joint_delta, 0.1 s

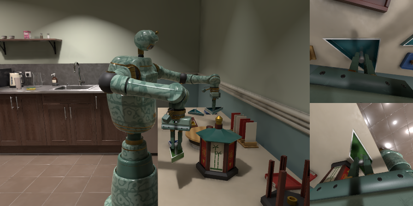R joints 103 85 -104 89 -120 99 -114, 401 -561 158, 0 -1 -100, -100 3 0, 15. L joints 72 52 -67 86 -143 113 5, 523 347 126, 0 1 -100, -20 98 1, 15. Torso joints 348. Base. Camera 554 -1399 509, -27 94 -20, 96 27 -1

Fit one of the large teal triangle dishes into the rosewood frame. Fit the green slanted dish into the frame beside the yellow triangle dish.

R491513516631480516628485 L525513472535523499377485 B500500500
